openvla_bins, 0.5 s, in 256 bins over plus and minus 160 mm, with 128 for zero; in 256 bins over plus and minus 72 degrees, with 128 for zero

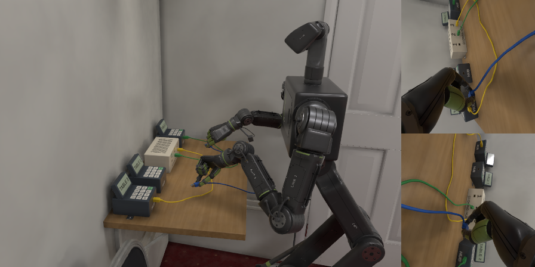R 45 56 1739, -53 48 70, -67 26 -69, 3, tips 15 34 124, 16 60 125, 7 45 63, -10 43 56, -22 42 51. L -5 189 1387, -63 77 -6, 46 32 -83, 4, tips 15 -32 124, 17 -57 126, 6 -45 63, -10 -43 56, -22 -42 51. Base. Camera 757, 1 -93 -36

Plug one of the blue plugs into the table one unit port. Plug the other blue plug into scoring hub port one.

73 151 77 128 94 115 0 128 128 128 128 128 128 128 128 128 128 128 128 128 128 128 85 119 166 128 161 140 0 128 128 128 128 128 128 128 128 128 128 128 128 128 128 128 128 128 128
